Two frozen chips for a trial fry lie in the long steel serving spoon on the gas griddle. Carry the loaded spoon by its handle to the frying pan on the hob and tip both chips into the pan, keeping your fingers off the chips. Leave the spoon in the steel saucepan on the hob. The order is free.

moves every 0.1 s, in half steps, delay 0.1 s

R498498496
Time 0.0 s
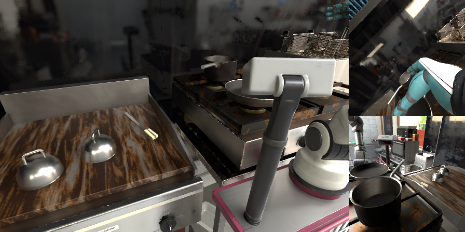C527 R640495436405526514516505599096t515488623i521606624m504606625r487607622e628490326

Rm500498500
Ri498500500m500481499r500489501
R498496496i496500500m500456485r500458494
Ri495500500m502444462r502436467
Rm502457456r503448447
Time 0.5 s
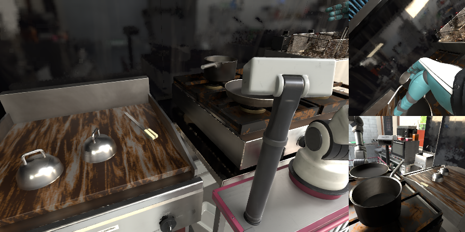C527 R640495436404526514516505599087t515488623i518605624m504574618r487579621e628490326

Ri498500500m502481468r502476456
Rm501495486r501496478
Rm500499494r500499493
Rt500501500i499499500m500500495r500500495
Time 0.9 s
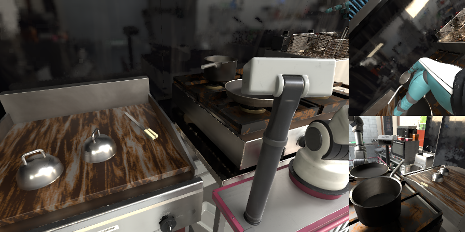C527 R640495436404526514516505599071t515488623i516605624m506543579r490540571e628490326

R496500500502498499500t500512501i499489501
R490502508t500512501
R482506525504494498500t500514499i500485496
R473512539507490497500t500511494i500487489
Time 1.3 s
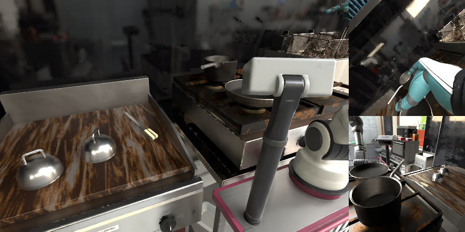C527 R638496439404527512514504599053t515500624i515592624m506544574r490540566e629489328

R464520558510486494500t500513486i501486483
R454524571512484493500t500511485i501489487
R445528581514482492500t501511488i502491493
R439530582514480492500t501505494i501497498
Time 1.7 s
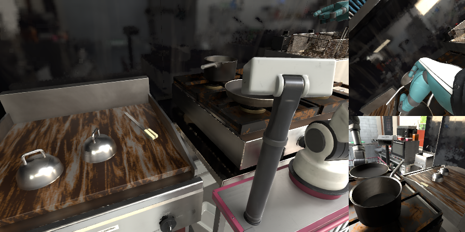C527 R631501452405530504504496600031t516514610i516577608m506544574r490540566e633486336

R432532582516478491500i500497500
R429532579518476492500t500503499i500498499
R426530572518476492500t500509498i501492497m500500498r500500498
R422532567518476490500t500503499i501496499m500500499r500500499
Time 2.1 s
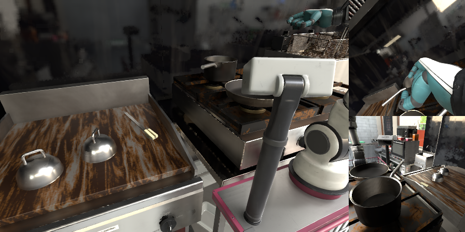C527 R615509471408538490483483597021t516521606i517571607m506544574r490540566e634479363

R420530562520474490500t501508498i502491498m500500497r500500497
R416532559520472490500t500498501i499504502m500500501r500500501
R412530554520472490500
R410526544520472490500
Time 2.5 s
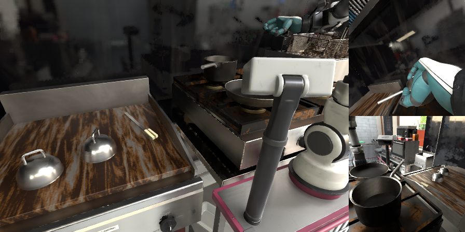C527 R600516483414546480465474590016t517525605i518568607m506544573r490540565e629478379

R404526540521470489500
R401526533521470489500
R396522526523468488500
R395520518523468488500
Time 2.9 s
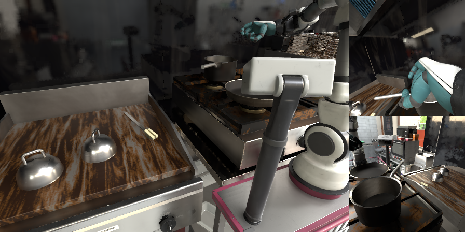C527 R578523492426559468441464572021t516522606i517572608m506544574r490540566e619481400

R390518511523468488500
R389516503523466488500
R389512494525466487500
R389512488525468487500
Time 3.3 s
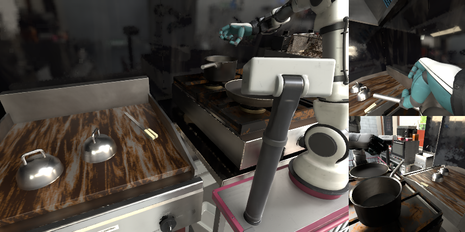C527 R558527494439569462424461552021t516522606i517572608m506544574r490540566e612484407

R388510480523468488500
R392512474521468489500
R396514470521470489500
R395516466523470488500
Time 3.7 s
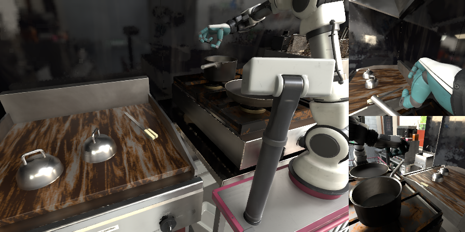C527 R536531490455581462411462525021t516522606i517572608m506544574r490540566e604487413

R398520463521470489500
R398526458521470489500e444522510
R404532456520472490500e442522507
R408536456520474490500
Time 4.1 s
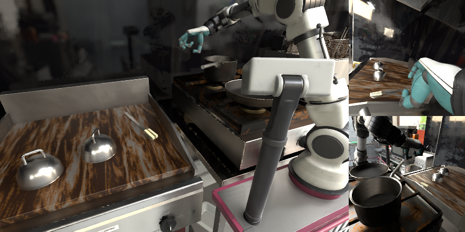C527 R515537483470590467405468499021t516522606i517572608m506544574r490540566e593491416

R410544455518474490500
R412550455518476490500
R416560455518476490500
R423564456516478491500
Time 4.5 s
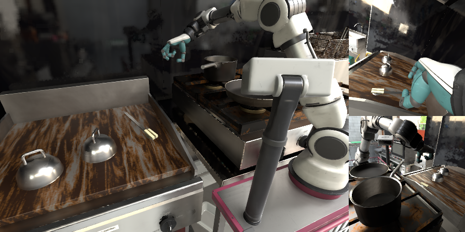C527 R496547475483595475405477478021t516522606i517572608m506544574r490540566e582496417

R428568458515478494500
R428570458515480494500e442534496
R433576459514480492500e439538493
R438576461514482492500
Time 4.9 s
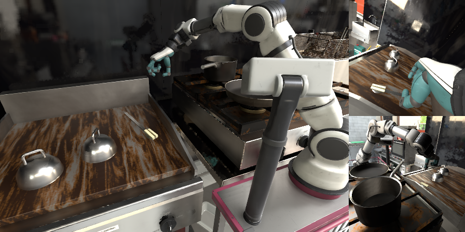C527 R481563467492598483409486461021t516522606i517572608m506544574r490540566e571503417

R442580464513482495500
R442582466513484495500
R448584468511486495500
R455584469509486496500
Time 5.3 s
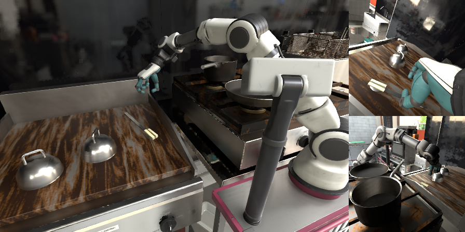C527 R467583459499600492415495447021t516522606i517572608m506544574r490540566e556514417

R467582477509490496500
R475584482507492497500e462540498
R485584489e468538500
R493582494502498499500
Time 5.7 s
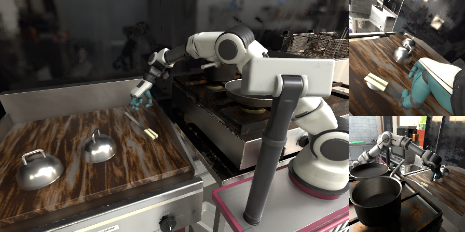C527 R461599456502600497418500442021t516522606i517572608m506544574r490540566e550520417

R500574496
R502560499
R502542499
R501526497
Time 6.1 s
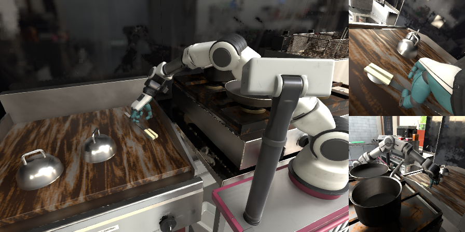C527 R461614456503600497419501442021t516522606i517572608m506544574r490540566e547526418

R501514497
hold
hold
hold
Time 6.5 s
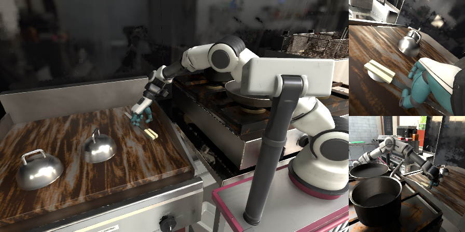C527 R461617455503600497419501442021t516522606i517572608m506544574r490540566e546527419

hold
hold
R504492498
hold
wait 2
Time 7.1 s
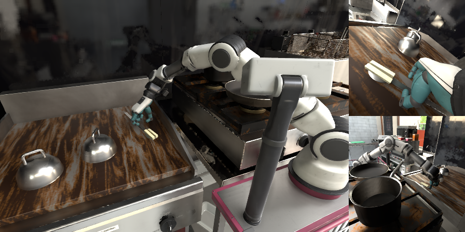C527 R461617455503600497419501442021t516522606i517572608m506544574r490540566e546527419

R501498497
R501502497
R503506497
R503506497500498500500
R503506497
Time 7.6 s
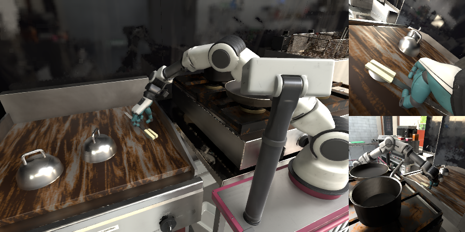C527 R461618455503600497419501442021t516522606i517572608m506544574r490540566e546527419

R502508495
R502508495
R503506497500498500500
R502508499
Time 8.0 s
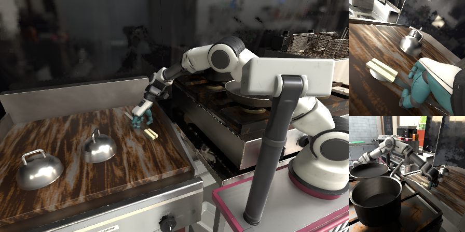C527 R461620454503600497419501441021t516522606i517572608m506544574r490540566e546528419

R501508497
R501508497
R501508497
R502508499
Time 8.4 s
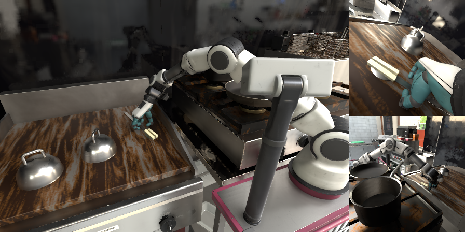C527 R461623454503600497420501440021t516522606i517572608m506544574r490540566e545529420

R502508499
R502508499
R501508497
R502496499
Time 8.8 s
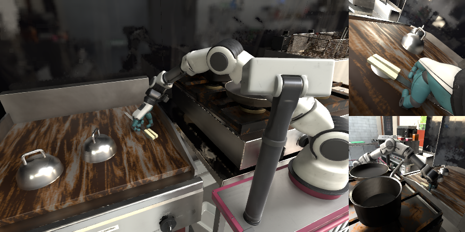C527 R461624454502600497420500440021t516522606i517572607m506544574r490540566e545530421

hold
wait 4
Rt501505500i501495500
hold
hold
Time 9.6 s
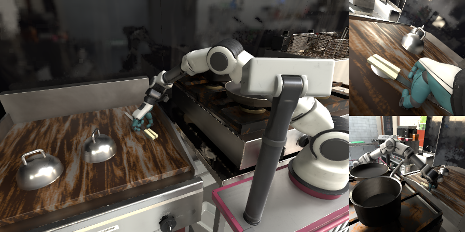C527 R461624455503600497420500440018t517524606i517570607m506544574r490540566e545530421

Ri500495500
Rt500501500i500495500
Rt500501500
Rt500503500i500495500
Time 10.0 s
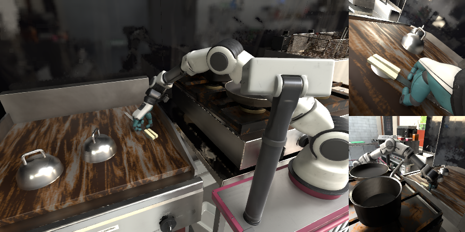C527 R461624455503600497420501440012t517527606i517565608m506544574r490540566e545530421

Rt500504500i500495500
Rt500504500
Rt500503500i500495500
R501498497t500501499i500497499
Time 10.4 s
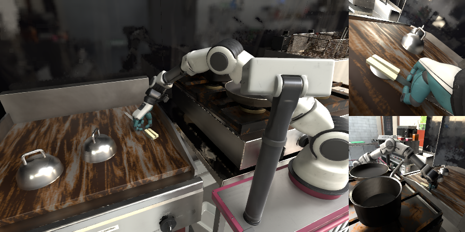C527 R461624455503600497420501440006t517531607i518561608m506544574r490540566e545530421

Rt501507496i502492495m500500498r500500497
R502500499t502513493i503487492m500500497
R502500499t502514493i503486492m500500497r500500497
Rt501515492i502484491m500500497r500500497
Rm500500497
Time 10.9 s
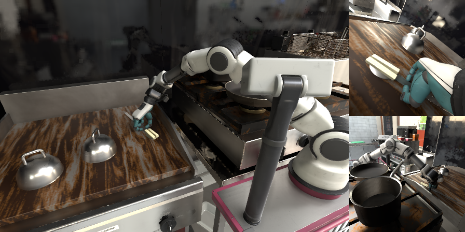C527 R461624455503600497420501440005t519532606i521560608m506544571r490540563e545530421

Rm500500497r500500497
Rm500500497r500501497
hold
Rm500500497r500501497
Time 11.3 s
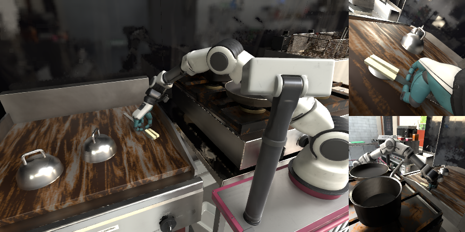C527 R461624455503600497420500441005t519532606i521560608m506544568r490541560e545530421

hold
R502496499500500500500m500500497r500501498
R501494497
R501492497
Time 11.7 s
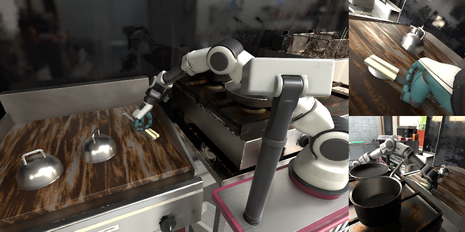C527 R461624455503600497419500441005t519532606i521560608m506544565r490542557e545530421

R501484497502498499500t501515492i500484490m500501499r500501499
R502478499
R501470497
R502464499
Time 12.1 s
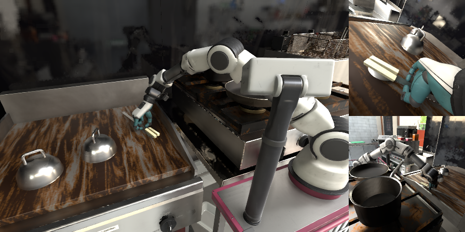C527 R461622454503600498420501440005t518532607i520560609m506544563r490543556e545529420

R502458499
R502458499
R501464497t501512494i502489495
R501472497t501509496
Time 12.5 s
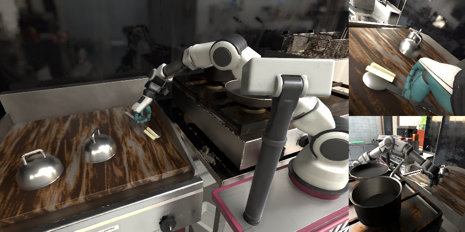C527 R461614455503600498420501440000t518540603i520551604m506545563r490543556e547525419

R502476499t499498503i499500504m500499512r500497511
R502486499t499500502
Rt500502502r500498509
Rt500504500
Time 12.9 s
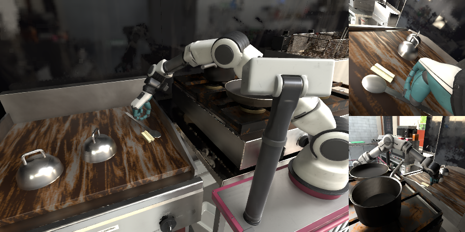C527 R461610455503600498420501440000t517539606i519552608m506543573r490540565e548524418

R501492497500502500500t500492500i499511500
R503482497500506500500t499483500i498520499
R505466496500512500500
R507446495500522500500t499488501
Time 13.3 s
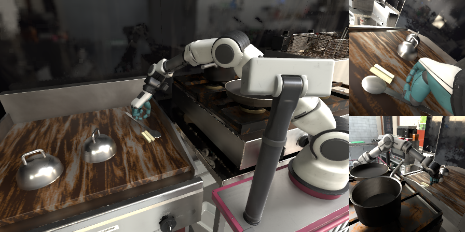C527 R461609454503600498419501442004t517533607i518561608m506544575r490540566e548523418

R508428492500528500500t500495499
R510424492500530500500
R508430492500528500500
R507448495500522500500
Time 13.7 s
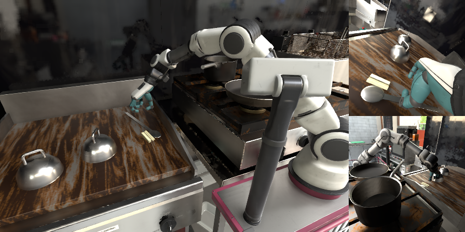C527 R463596453503600497409501457021t517522606i517572607m506544575r490540566e554513412

R504468494500514500500
hold
hold
R502496499
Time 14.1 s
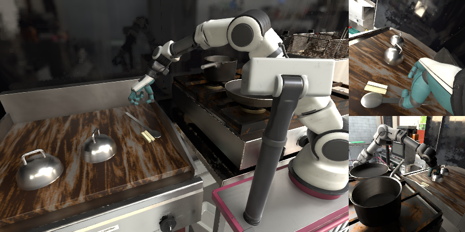C527 R463589453502600497405501468021t517522606i517572607m506544575r490540566e557509408

hold
hold
R501498497
R502500495498502496500
R502502490495506493500
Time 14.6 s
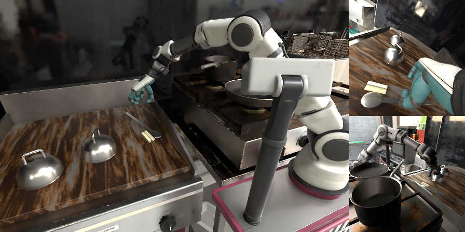C527 R463589453502600497405501468021t517522606i517572607m506544575r490540566e557509408

R504502488494510490500
R503502486493512488500
R505504485489514485500
R506506484488518481500e493508503
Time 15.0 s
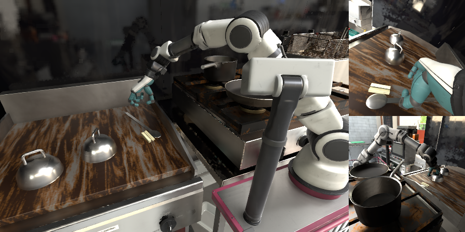C527 R464590450510599491403507475021t517522606i517572607m506544575r490540566e555510407

R507508480487522479500e493508503
R507506480488526477500e489510500
R507508480489530474500e487512499
R507508480490532470500e487514499
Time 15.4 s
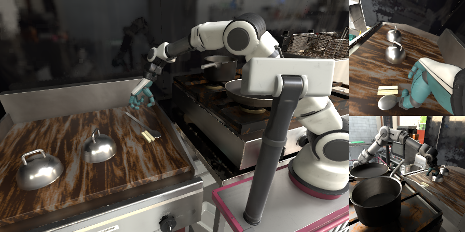C527 R466592446523595479403521491021t517522606i517572607m506544575r490540566e553512407

R507508480490536470500e484516498
R508508484493540468500e483516496
R507508486495544467500e484516498
R505508487499550466500e484518498
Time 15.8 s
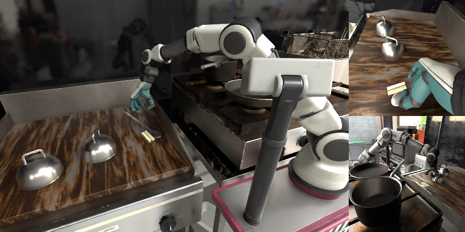C527 R467594442534587466409540511021t517522606i517572607m506544575r490540566e551514406

R506510489502552464500e481518497
R506510493505554465500e481520495
R503510497508556468500e481520495
R503508501514558470500e482518494
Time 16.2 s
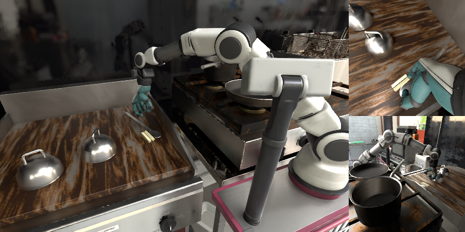C527 R469596440540578452433561542021t517522606i517572607m506544575r490540566e547517405

R502508504518560471500e482520494
R501506508522560474500e482520494
R500504511525562477500e482520494
R499502513529560481500e484518494
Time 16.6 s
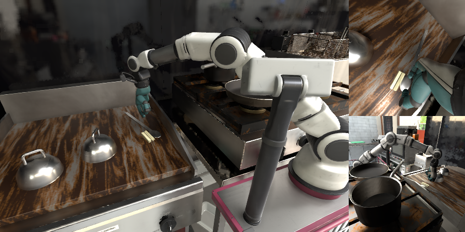C527 R468599441531577444477563574021t517522606i517572607m506544575r490540566e543522404

R499500518532560484500e484518494
R500500520533556486500e484520494
R500498520535554490500e484520494
R500494520534552494500e486516493
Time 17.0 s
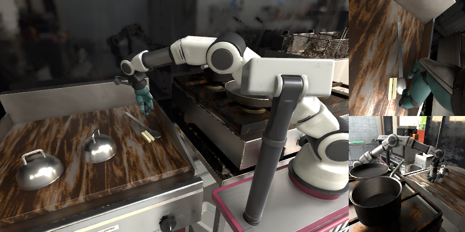C527 R468600445519585451514547587021t517522606i517572607m506544575r490540566e540525403

R500492522535550496500e487516495
R500490522536546498500e487518495
R500488520534542499500e487516495
R501486517531538502500e490514496
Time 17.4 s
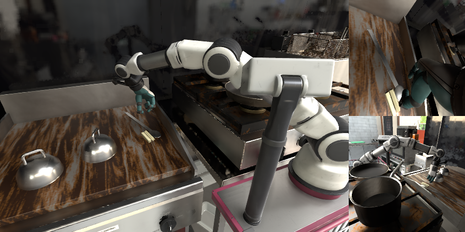C527 R467599451506596472551521584021t517522606i517572607m506544575r490540566e537528401

R501488517529534503500e491512495
R502486514528528504500e492512497
R500486511523524503500e492510497
R501488508519520503500e495510498
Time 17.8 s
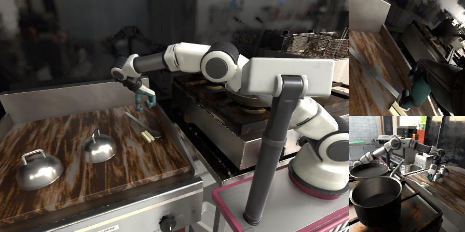C527 R466597456500600492569506572021t517522606i517572607m506544575r490540566e536530400

R501490508516516502500e495508498
R502492506512510502500e497506499
R503494501507506501500
R502496499
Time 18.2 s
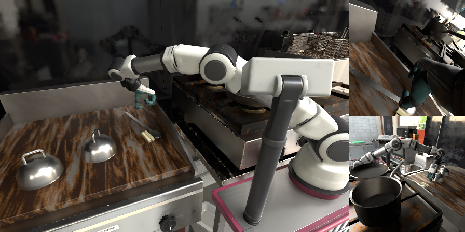C527 R466595458498600501576500565021t517522606i517572607m506544575r490540566e535531400

hold
hold
hold
R500506500
R497516503
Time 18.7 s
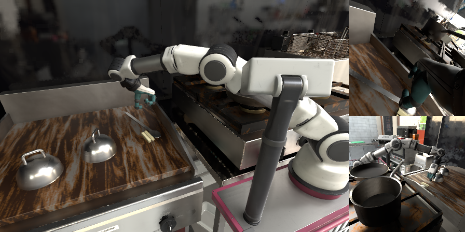C527 R466595458498600503577500564021t517522606i517572607m506544575r490540566e535531399

R490530508
R486542512
R482556514
R481562512
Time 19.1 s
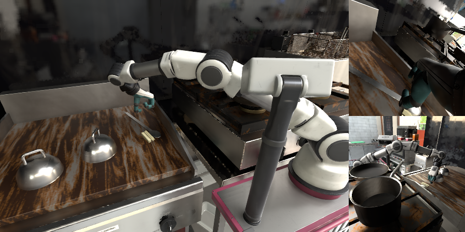C527 R463603460498600502577500564021t517522606i517572607m506544575r490540566e531540402

R486556508
R493546505
R499530503
R501516502
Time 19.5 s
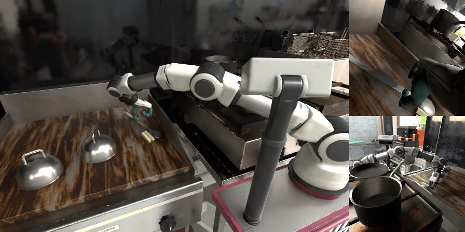C527 R461614462498600502577500564021t517522606i517572607m506544575r490540566e529546403

R502506499
hold
hold
hold
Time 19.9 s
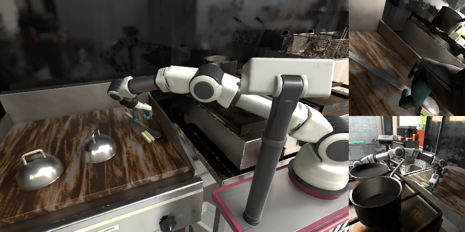C527 R460617462498600503577500564021t517522606i517572607m506544575r490540566e528547404

hold
R502500499
R502506499
R504508498
R503508497
